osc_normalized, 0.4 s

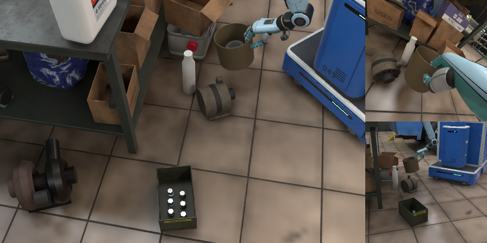R 515 -294 263, 13 -8 -99, 48 -87 14, 0, tips 23 70 136, 25 82 150, 5 84 151, -15 91 146, -34 89 130. Camera 1464 653 1604, -29 -49 -82, -83 56 -4

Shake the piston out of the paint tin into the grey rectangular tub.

[0.423, 0.303, 0.185, 0.098, -0.147, 0.035, 1.00, 0.000, 0.000, 0.000, 0.000, 0.000, 0.000, 0.000, 0.000, 0.000, 0.000, 0.000, 0.000, 0.000, 0.000, 0.000]
